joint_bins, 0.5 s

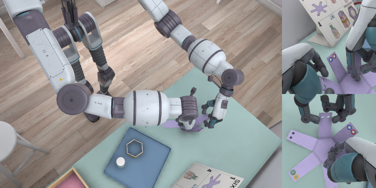R joints 66 13 -68 67 60 -85 36, 687 69 863, -59 -4 -81, 78 23 -58, 0, tips 44 96 117, 40 136 149, 7 50 80. L joints 47 19 -17 64 60 -76 -29, 789 179 864, -22 -26 -94, -77 64 0, 17, tips 24 -31 133, 25 -83 136, 9 -54 87. Torso joints 562. Base. Camera 853 -400 1932, -31 35 -88, 68 73 6

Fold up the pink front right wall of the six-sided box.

126 127 128 126 127 130 127 0 128 128 128 128 128 128 128 128 128 146 122 119 101 137 117 86 34 128 129 128 127 126 129 128 128 127 128 128 128 128
